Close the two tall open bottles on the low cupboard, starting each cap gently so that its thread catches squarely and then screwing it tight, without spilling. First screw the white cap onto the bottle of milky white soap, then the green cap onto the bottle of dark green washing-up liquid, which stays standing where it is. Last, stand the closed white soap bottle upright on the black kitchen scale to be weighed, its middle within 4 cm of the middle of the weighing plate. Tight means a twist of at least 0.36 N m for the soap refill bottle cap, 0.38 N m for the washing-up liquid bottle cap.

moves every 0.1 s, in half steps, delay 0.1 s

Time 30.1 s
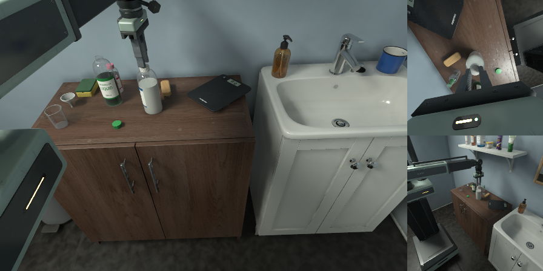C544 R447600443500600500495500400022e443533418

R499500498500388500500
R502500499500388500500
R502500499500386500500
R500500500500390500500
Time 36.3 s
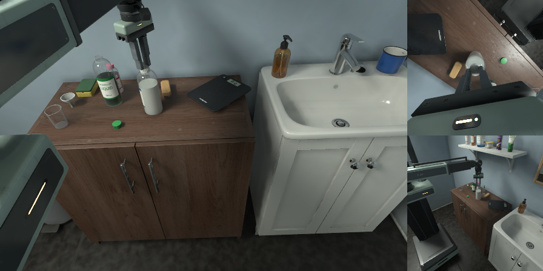C544 R447602442501600500442500419022e443535418

R500480503e502480499
hold
hold
hold
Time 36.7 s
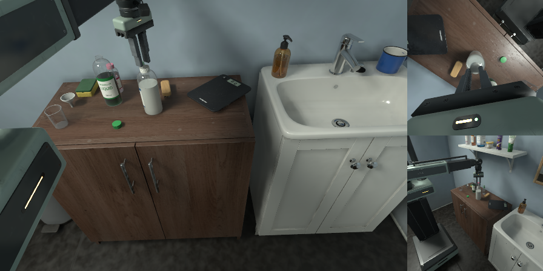C544 R447599442501600500441500419022e443532418

hold
R494498495500474500540
R483500488498446501540
R467500477498426501540
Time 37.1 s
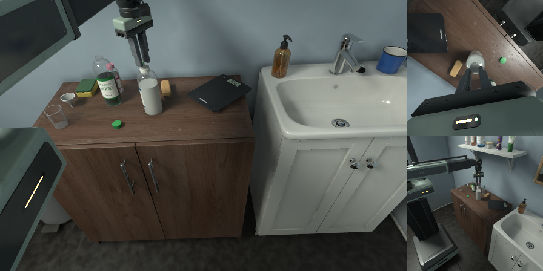C544 R446599442501600500448500415022e442532417

R456500468500412500540
R449498463500404500540
R449498463500404500532
R449500463500404500500
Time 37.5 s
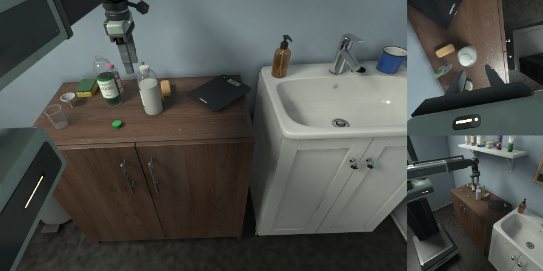C544 R437599436500600500510500400062e434532411

R449500463498404501500
R449500463498404501500
R451500465500404500500
R456500468500404500500
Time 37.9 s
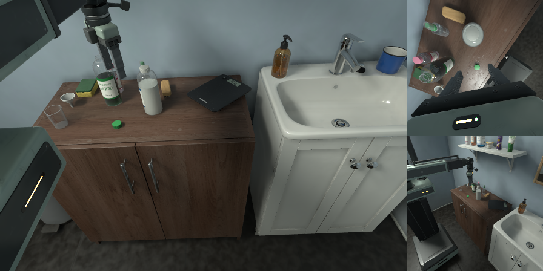C544 R426599427500600500574500433071e425532402

R465500474498408501500
R477500483498428501500
R486500488500452500500
R494500495500476500500
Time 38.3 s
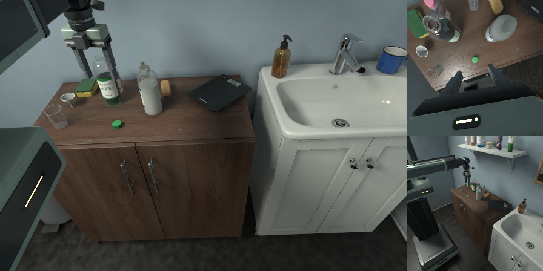C544 R418599422500600500600500493071e418532397

hold
hold
R500500500500500500500
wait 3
R500502500
R500510500e498510501
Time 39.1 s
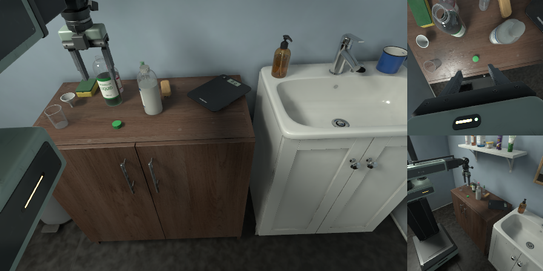C544 R417599421500600500600500504071e417532396

R500522500e498522501
R500534500e500534500
R500544500e500540500
R500552500e500544500
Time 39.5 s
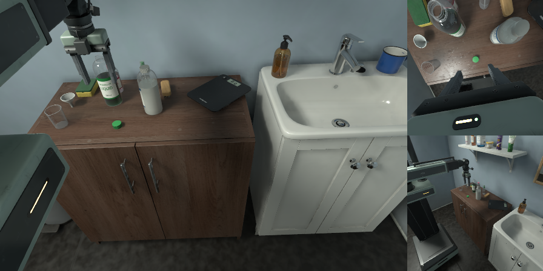C544 R417603421500600500600500504071e417536396

R500558500e500544500
R500558500e500542500
R500556500e500542500
R500554500e500542500
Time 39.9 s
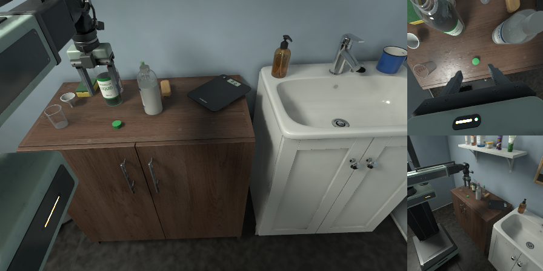C544 R417614421500600500600500504071e417547396

R500556500e500542500
R500556500e500542500
R500554500e500542500
R500556500e500542500
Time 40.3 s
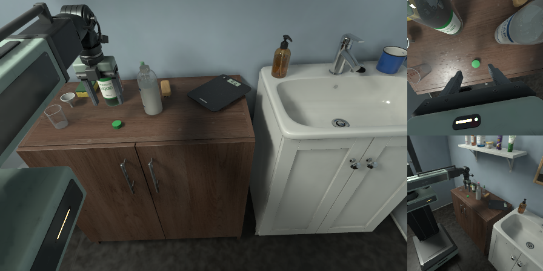C544 R417624421500600500600500504071e417557396

R500556500e500542500
R500556500e500542500
R500556500e500542500
R502556499e500542500
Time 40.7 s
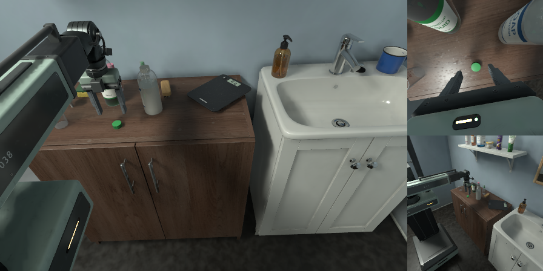C544 R417634421500600500600500504071e417567396

R502554499e500542500
R500548500e498542501
R500538500e498538501
R500520500e498522501
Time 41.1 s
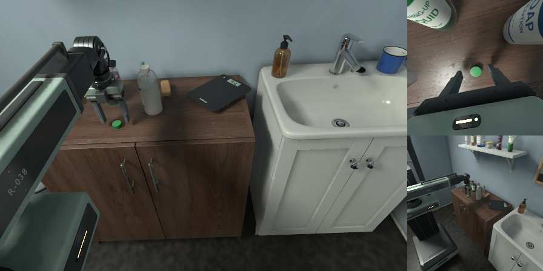C544 R417644421500600500600500504071e417577396

hold
R500498500
hold
hold
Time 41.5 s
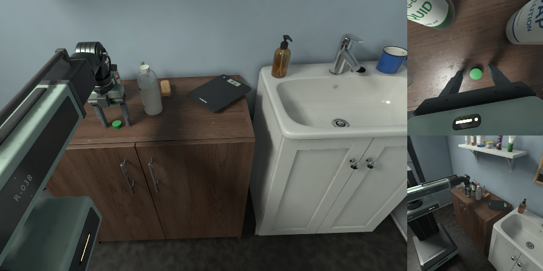C544 R417646421500600500600500504071e417579396

R502500496
R502500493500500500460
R501500494500500500460
R499500498500500500460
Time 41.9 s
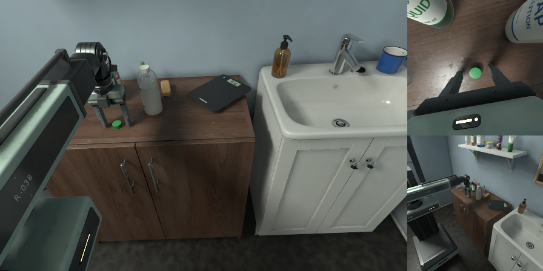C544 R417646420500600500600500504071e418579395

hold
hold
R502500499500500500460
R502500499500500500490
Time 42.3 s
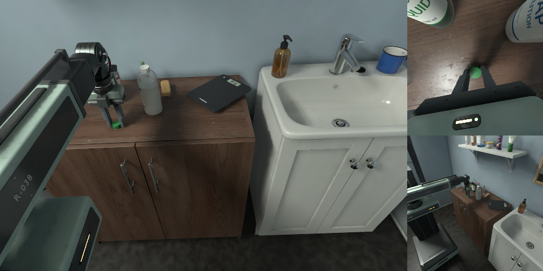C544 R417646420500600500600500504032e417579395

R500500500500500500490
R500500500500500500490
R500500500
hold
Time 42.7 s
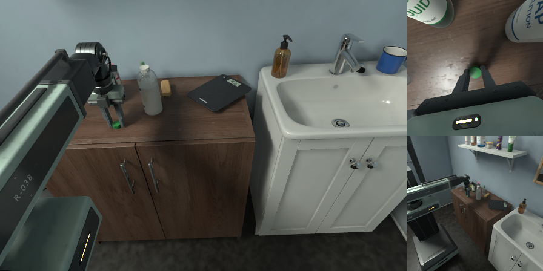C544 R417646420500600500600500504031e418579395

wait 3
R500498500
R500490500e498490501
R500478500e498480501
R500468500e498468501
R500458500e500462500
